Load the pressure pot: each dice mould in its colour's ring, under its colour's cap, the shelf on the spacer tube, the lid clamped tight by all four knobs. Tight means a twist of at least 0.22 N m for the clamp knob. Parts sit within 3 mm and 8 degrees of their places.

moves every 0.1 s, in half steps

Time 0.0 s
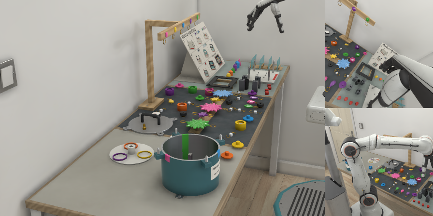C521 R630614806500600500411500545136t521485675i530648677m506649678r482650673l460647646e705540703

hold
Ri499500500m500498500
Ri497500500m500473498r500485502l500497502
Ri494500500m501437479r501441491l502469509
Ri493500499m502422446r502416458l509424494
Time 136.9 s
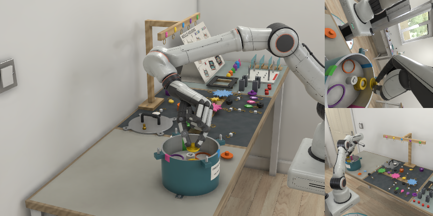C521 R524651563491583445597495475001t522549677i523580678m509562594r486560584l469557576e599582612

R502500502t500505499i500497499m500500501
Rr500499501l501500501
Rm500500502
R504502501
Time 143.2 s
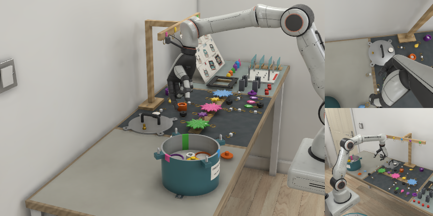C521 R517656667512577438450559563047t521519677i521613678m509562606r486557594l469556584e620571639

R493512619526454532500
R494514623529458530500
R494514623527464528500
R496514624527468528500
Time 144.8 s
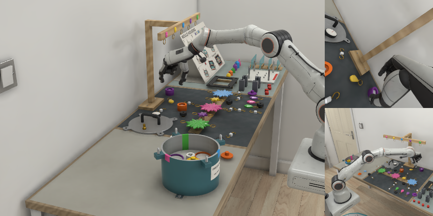C521 R509671778485593533401486495047t521519677i521613678m509562606r486557594l469556584e612604680

R484532560546474485500
R487532536534480484500
R492526519520490490500
R497512505
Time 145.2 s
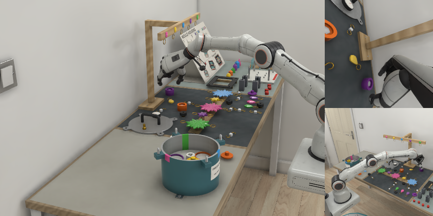C521 R506678788488584553402499478047t521519677i521613678m509562606r486557594l469556584e608615683

R502504500
R502500498500500500500
hold
hold
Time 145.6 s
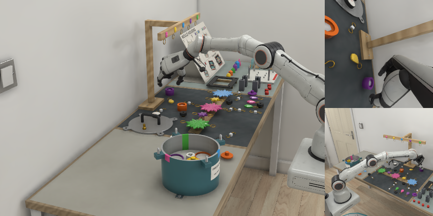C521 R506678789488583554402500478047t521519677i521613678m509562606r486557594l469556584e608615683

hold
hold
R501496496
R499496494
hold
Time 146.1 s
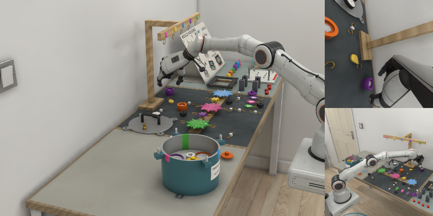C521 R506678788488583554402500478047t521519677i521613678m509562606r486557594l469556584e608614683

hold
hold
R500516498t500506500i500494500
R500534498t500511500i500488500
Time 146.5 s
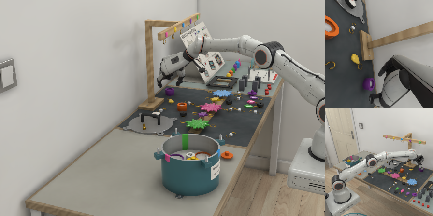C521 R506679788488583554402500478046t521520677i521612678m509562606r486557594l469556584e608615683

R500540498t500512500i500487500
R500526498502498500500t500512500i500487500
R501514496t500511500i500486500
Rt500507500i500493500
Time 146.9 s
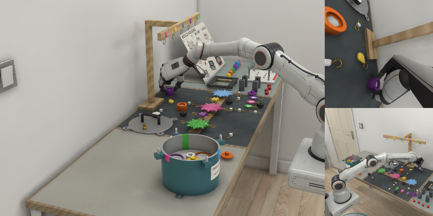C521 R506686788487583554403500477024t520534677i521596679m509562605r486557594l469556584e607616683

R500500498t501497499
Rt501506498i501493498m500500499r500500499l501500499
Rt502513497i502487497m500500496r500500496l501500496
Rt502519496i502484495m500499495
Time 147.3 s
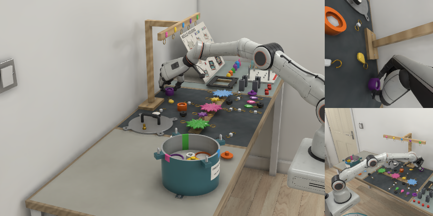C521 R506686788487583554403500477022t520534677i521594678m509562603r486557592l470556582e607616683

Ri502485496m500500495r500500496l501501496
Ri502485496m500500495r500500496l501501496
Rm500500495r500500496
Rm500500496r499501496l500501497
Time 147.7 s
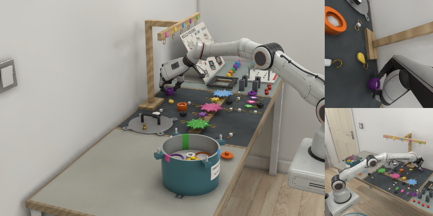C521 R506686788487583554403500477021t520535676i521593678m509562597r487557587l470557578e607616683

R502494498m500500496r499501496l500501497
R502472498m500500496r499501496l500501497
R501448496
R504438482500498502500m500501496r500501497l500501497
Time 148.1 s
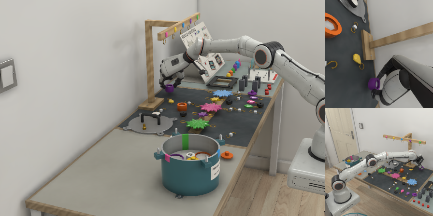C521 R506681788487583554403500477021t520535676i521593678m509562593r486557583l470558575e608614683

R507448465499496504500
R509458436500490502500
R510462410500486500500i502485496m500502498r500502499
R508462387500484498500
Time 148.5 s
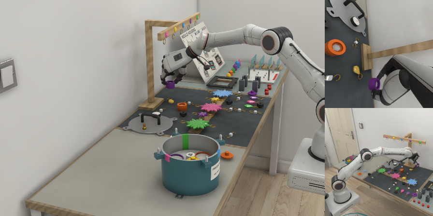C521 R507672775482583553404498471022t520535676i521593678m509563590r486558581l469559573e612598675

R504464378501484496500
R501468374499484496500r499502499
R499472371496486497500
R499474371496486497500
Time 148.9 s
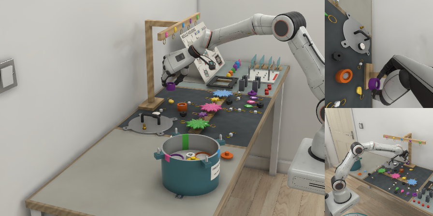C521 R508664745477582552409499460022t520535676i521593678m509564589r486561580l469559572e619581660

R498474375496484497500
R497474373496484497500
R499474373498484498500
R499476371498482500500
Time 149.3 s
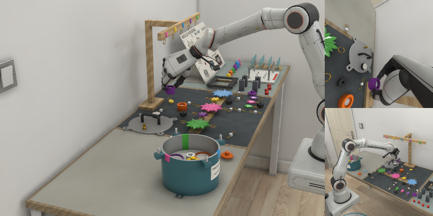C521 R507660722472583549413500450022t520535676i521593678m509564589r486561580l469559572e625571646

R499476371498482500500
R501476374496482497500
R500476376496482497500
R500478376498482500500
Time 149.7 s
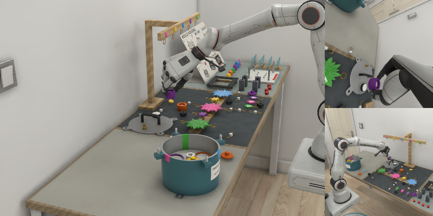C521 R507655691466583544421501438022t520535676i521593678m509564589r486561580l469559572e633565634

R503478374498480500500
R503478374498480500500
R503478374498478500500
R503478374498478500500
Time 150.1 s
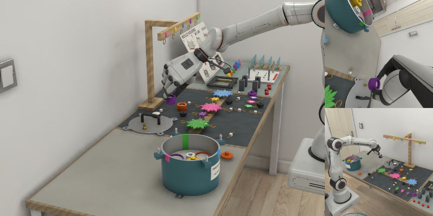C521 R507650663459582539431501427022t521535676i521593678m509564589r486561580l469559572e641562625

R504478376496478499500
R505478374496478499500
R506480377498478500500
R505478373498476500500
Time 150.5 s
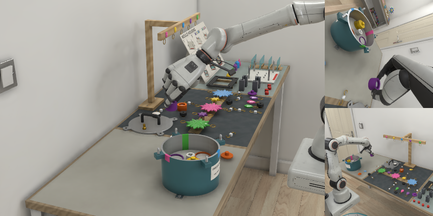C521 R508646635454583532444501417022t521535676i521593678m509564589r486561580l469559572e648561620

R506480377498476500500
R506484377498476500500
R507486375496476499500
R506490377496476501500
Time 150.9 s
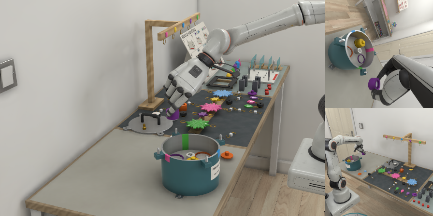C521 R509643608449583524459501409022t520535676i521593678m509564589r486561580l469559572e651560618

R506498377498476502500
R507516383498478500500
R505532395498482500500
R505546425496486499500
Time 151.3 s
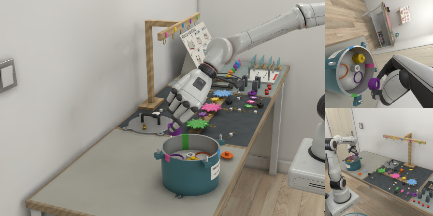C521 R511648584447583517472501404022t520535676i521593678m509564588r486561580l469559572e649561617

R504554458
R501558484498496502500
R501556496
R500538502
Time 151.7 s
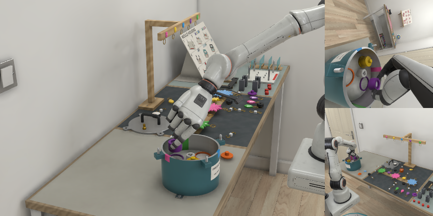C521 R511660580446583515474500403022t521535676i521593678m509564589r486561580l469559572e644561616

R500514502
R502504500
hold
hold
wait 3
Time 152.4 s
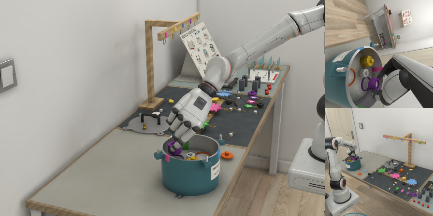C521 R511661580446583514475500403022t521535676i521593678m509564588r486561580l469559572e642561616

R503498505
hold
hold
hold
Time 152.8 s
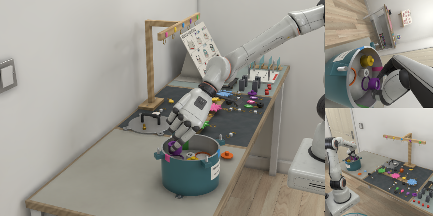C521 R511661580446583514475500403022t521535676i521593678m509564588r486561580l469559572e643561616

R502514502
R502528502500500498500
R502530502
R502522502
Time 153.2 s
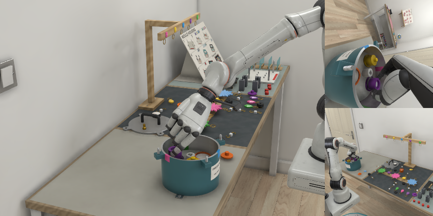C521 R511666581447584514474500403022t521535676i521593678m509564588r486561580l469559572e640562616

R502514502
hold
R502500500
hold
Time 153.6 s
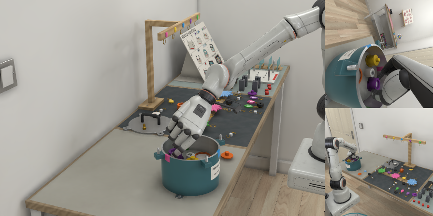C521 R511668581447583514475500403022t521535676i521593678m509564588r486561580l469559572e639562616

hold
hold
R502496498
R500496498
R500498498
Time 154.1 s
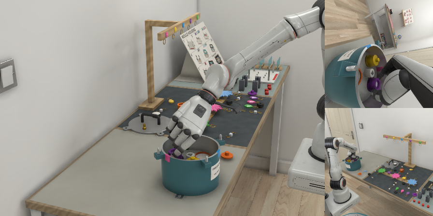C521 R511668580447583514474500403022t521535676i521593678m509564588r486561580l469559572e639562615

hold
hold
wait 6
Rt501509499i501491498
Rt500501500i500499500
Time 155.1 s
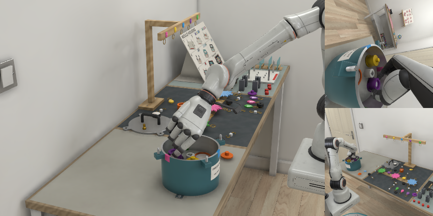C521 R511668580447583514475500403023t521535676i521593678m509564588r486561580l469559572e639562615

Rt500499500i500501500
Rt500499500i500502500
Rt500498500i500502500
Rt500498500i500502500
Rt501494500i501507500m500498505r500498503l500499502
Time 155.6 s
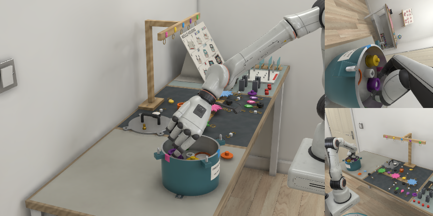C521 R511668580447583514475500403027t520532677i521597678m509564589r486561580l469559572e639562615

Rt501495500i500507500m500499508r500499505l501497508
Rt501498500i500505500m500499508r501496507l500499506
Rt500501500m500500509r500498508l500499503
Rt500502500m500500508r500500505l501498504
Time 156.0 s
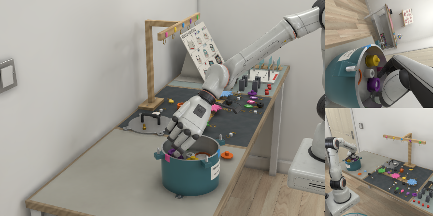C521 R511668580447583514475500403033t521528677i521603678m509563598r486557587l469557579e639562615

Rm500498506r500501505l501498504
R502484500m499499504r500500503l501499505
R502458500r500500503
R504438503r500499502
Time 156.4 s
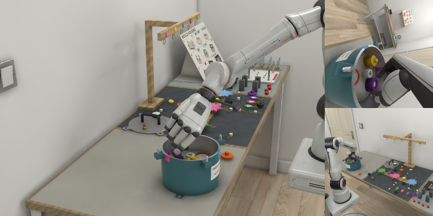C521 R511664580447583514475500403031t521530677i521603678m509561605r486558592l470555584e641562616

R507432507498502500500
R514440523495504495500
R527454548490510490500l500500501
R542472576487516485500
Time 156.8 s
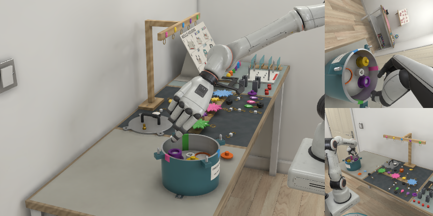C521 R514652585450586513471497404032t521530677i521604678m508561605r486557594l470555584e649561617

R551484600487520481500
R555494613488522479500
R554504617488524479500l501500500
R556508619489524482500
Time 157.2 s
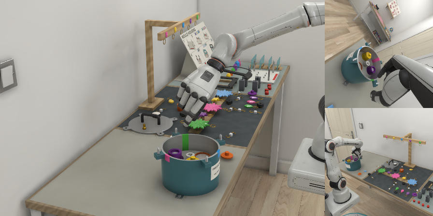C521 R526650607463593510456492411032t521530677i521604678m508561605r486557594l469555585e657560618

R556508619491524482500
R554510617491524482500
R556510619491526482500
R554510617491526484500
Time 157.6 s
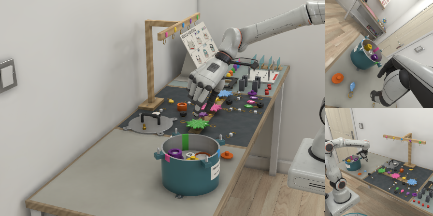C521 R538652633476597507440491421032t521530677i521604678m508561605r486557594l470555585e659560617

R556510617491524484500
R557512622491524484500
R555512621491524484500
R556512619493524486500
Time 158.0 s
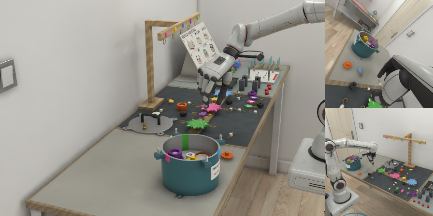C521 R549654655485599503427490432032t521530677i521604678m508561605r486557594l470555585e655560620

R556510617492522488500
R560510620494522489500
R558512618494520489500
R559510616494518491500
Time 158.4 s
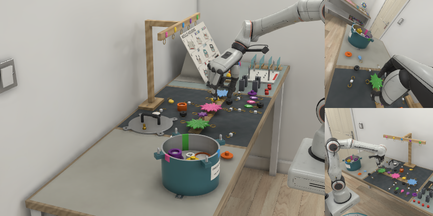C521 R563656683493600497415492447032t521530677i521604678m508561605r486557594l470555585e649561628

R557510615496516491500
R560512618498516491500
R559512616497514493500
R560510618497514495500
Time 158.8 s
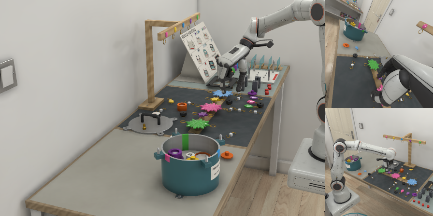C521 R575658708497600492410494458032t521530677i521604678m508561605r486557594l470555585e646565643

R559510616499514496500
R561512616501512496500
R561512616501510496500
R561512616502510498500
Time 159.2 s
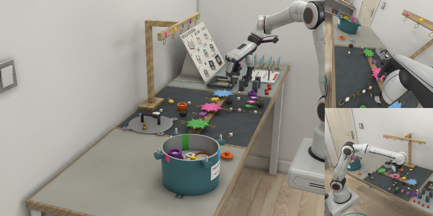C521 R588660733498600490406495466032t521530677i521604678m508561605r486557594l470555585e645572659

R561512614504510499500
R559512612504510499500
R557514611506508501500
R559518612508508502500
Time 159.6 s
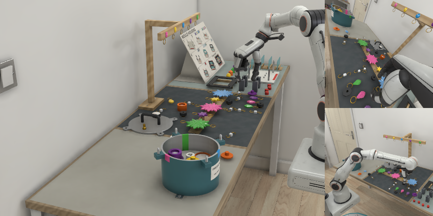C521 R600663758497600492404495473032t521530677i521604678m508561605r486557594l470555585e648583677

R560524608510508502500
R551530594510506502500
R537538571508504502500
R524546545508502502500
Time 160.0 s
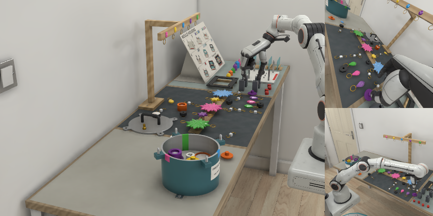C521 R610668777496600495403495477032t521530677i521604678m508561605r486557594l470555585e652599691

R510552520
R501544504
R498526498
R500506498
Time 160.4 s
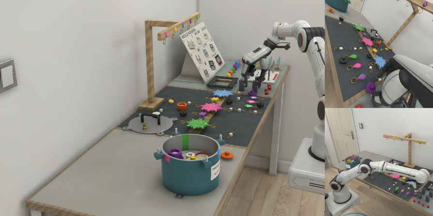C521 R612678781495600498403495478032t521530677i521604678m508561605r486557594l470555585e653602693

hold
hold
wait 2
R499498496
hold
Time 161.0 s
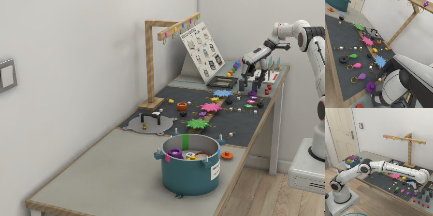C521 R612678781495600498403495478032t521530677i521604678m508561605r486557594l470555585e653601693

R499498496
hold
hold
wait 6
R502518498t500505500i500494500
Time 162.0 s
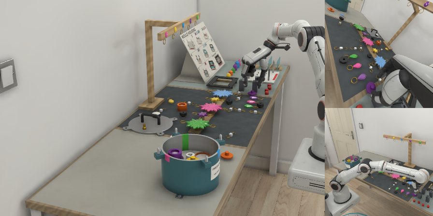C521 R612678781495600498403495478032t521530677i521604678m508561605r486557594l470555585e653601692

R502534498500502498500t500510500i500489500
R502538498t500512500i500487500
R500526498t500511500i500486500
R500514498t500511500i501486500
